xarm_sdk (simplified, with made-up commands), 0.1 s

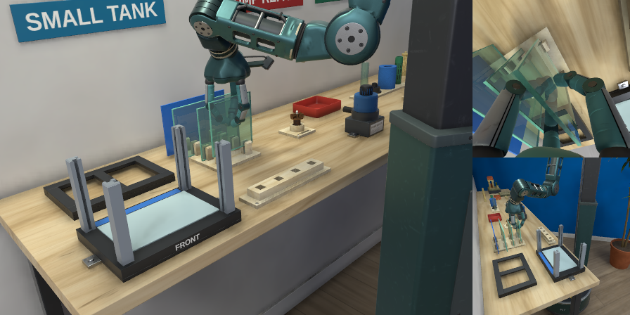R 299 296 948, 0 0 -100, -89 46 0, 0, tips 0 -4 150, 10 6 150, -6 4 148. Base. Camera -608 411 1238, 92 -12 -38, -16 -99 -6
arm.set_servo_cartesian([299.4, 295.6, 948.0, -179.9, -0.1, -117.4])
arm.set_gripper_position(0)
arm.move_thumb(0.0, -3.9, 150.3)
arm.move_index(10.4, 6.0, 149.8)
arm.move_middle(-6.4, 3.7, 148.2)
base.move(0.0, 0.0, 0.0)

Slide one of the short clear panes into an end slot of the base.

arm.set_servo_cartesian([290.0, 309.0, 984.8, -179.8, -0.3, -113.9])
arm.set_gripper_position(168)
arm.move_thumb(0.0, 21.5, 131.9)
arm.move_index(-20.4, -11.9, 123.8)
arm.move_middle(19.9, -11.7, 124.9)
base.move(-0.2, 0.0, 0.0)
